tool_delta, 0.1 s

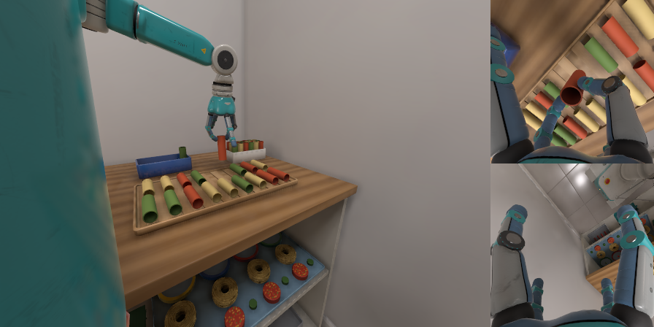R 401 -129 7, 0 100 0, -64 0 77, 126, tips 0 -73 123, 72 0 123, 0 72 123, -72 0 123. L -79 77 538, -9 98 17, 86 -1 51, 24, tips 0 18 123, 93 0 111, 0 -19 123, -93 0 112. Base. Head 50 17. Camera 218, 0 30 95, 100 0 0

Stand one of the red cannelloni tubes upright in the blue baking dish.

R500500500500500500500t500500500i500500500m500500500 L538476479497501518498t500500500i500500499m500501500r497500497 B500500500 E499500
